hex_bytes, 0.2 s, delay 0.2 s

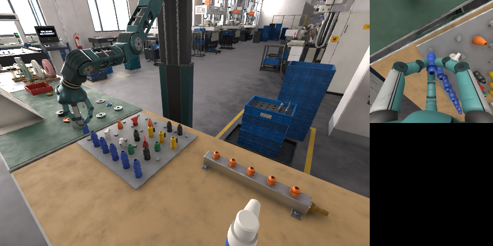R -420 343 578, 0 100 0, 100 0 -4, 15, tips 0 -15 152, 14 8 152, -14 8 152. Base. Camera 438, 0 52 85, 100 1 0

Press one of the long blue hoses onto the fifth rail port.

806806757800800800E5A800800800800800800800800800800800800
